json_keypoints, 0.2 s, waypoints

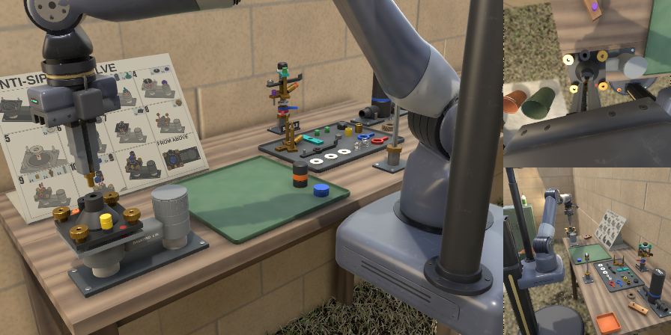R 329 513 192, 0 0 -100, 18 -98 1, 6. Base. Camera -346 723 443, 74 -56 -37, -62 -79 -4
{"arm": {"points": [328.9, 513.3, 311.8, 327.0, 525.7, 191.8, 331.7, 499.8, 191.9]}, "base": [0.0, 0.0, 0.000]}

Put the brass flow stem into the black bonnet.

{"arm": {"points": [329.6, 511.6, 312.1, 328.3, 520.9, 192.0, 331.8, 501.2, 192.2]}, "base": [-0.1, 0.1, 0.000]}
